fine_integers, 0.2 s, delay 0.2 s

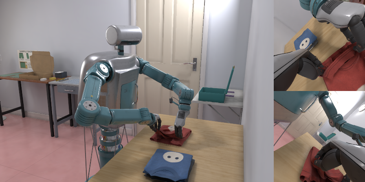R 370 -108 56, 4 40 -92, 9 91 40, 0, tips 17 43 123, 22 59 125, 4 57 125. L 507 -114 52, -1 25 -97, -4 97 25, 0, tips 13 -45 122, 21 -55 125, 3 -55 124. Base. Camera 789 -1272 580, -41 88 -24, 91 42 0
36962,-10778,5590,1497,30502,6396,24,1655,4263,12262,2209,5862,12525,418,5710,12457,50729,-11445,5224,577,-31084,-4007,0,1342,-4455,12212,2102,-5460,12466,335,-5462,12381,0,0,0

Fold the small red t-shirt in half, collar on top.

36927,-11431,4258,1477,30396,6632,0,1835,6636,11072,1999,3954,11690,425,4923,12088,50665,-12116,3853,583,-31060,-4196,0,1882,-6748,11039,1969,-3734,11657,413,-4813,12043,2,-1,0
